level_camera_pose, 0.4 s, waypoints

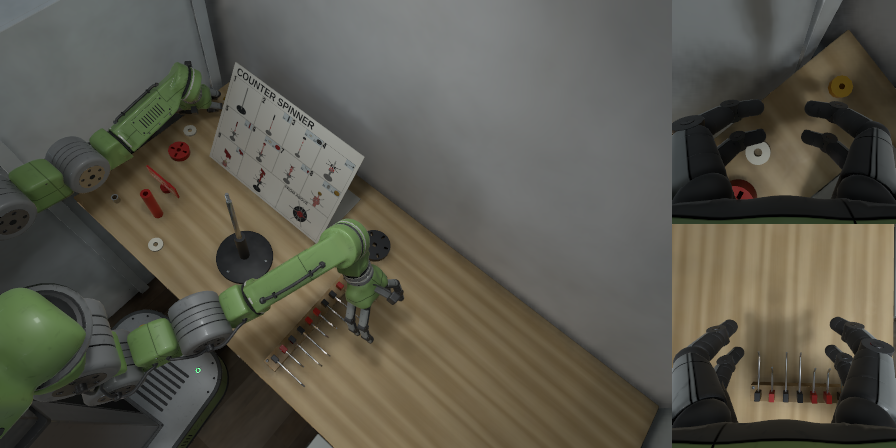R 177 972 240, 39 87 -31, -61 0 -79, 103, tips 18 -60 147, 18 59 147, -18 59 147, -18 -59 147. L -321 1070 881, -8 88 46, 99 1 16, 40, tips 18 28 130, 18 -28 130, -18 -28 130, -18 28 130. Base. Camera 1938, 7 90 43, 100 -8 0
R544743310539587469439500421103t500500500i500500500m500500500r500500500 L420768470492588546599501516040t500500500i500500500m500500500r500500500 B500500500

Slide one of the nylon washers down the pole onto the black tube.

R544743310539587469439500421104 L413768458500588547600500500040
